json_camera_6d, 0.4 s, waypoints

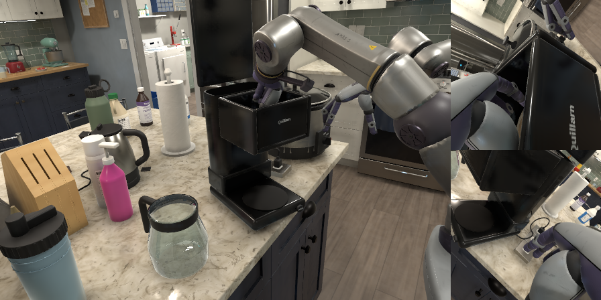R 354 -64 879, 7 91 40, -90 -11 42, 106, tips 16 -12 136, 28 115 137, 5 116 138, -18 116 134. L 91 -82 794, -29 77 56, -35 46 -81, 48, tips 16 -2 137, 27 -101 138, 6 -32 78, -11 -28 70. Camera 535, -6 -91 -41
{"right": {"position": [0.354, -0.064, 0.879], "rotation": [-0.424, 0.391, -0.817, -0.903, -0.111, 0.415], "gripper": 0.106, "thumb": [0.016, -0.012, 0.136], "index": [0.028, 0.115, 0.137], "middle": [0.005, 0.116, 0.138], "ring": [-0.018, 0.116, 0.134]}, "left": {"position": [0.091, -0.082, 0.794], "rotation": [0.890, 0.433, -0.140, -0.353, 0.462, -0.814], "gripper": 0.048, "thumb": [0.016, -0.002, 0.137], "index": [0.027, -0.101, 0.138], "middle": [0.006, -0.032, 0.078], "ring": [-0.011, -0.028, 0.070]}}

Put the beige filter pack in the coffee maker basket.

{"right": {"position": [0.354, -0.064, 0.879], "rotation": [-0.424, 0.391, -0.817, -0.903, -0.111, 0.415], "gripper": 0.106, "thumb": [0.016, -0.012, 0.136], "index": [0.028, 0.115, 0.137], "middle": [0.005, 0.115, 0.139], "ring": [-0.018, 0.116, 0.134]}, "left": {"position": [0.092, -0.064, 0.802], "rotation": [0.903, 0.393, -0.172, -0.355, 0.460, -0.814], "gripper": 0.033, "thumb": [0.018, -0.014, 0.138], "index": [0.026, -0.090, 0.140], "middle": [0.005, -0.031, 0.080], "ring": [-0.011, -0.028, 0.071]}}
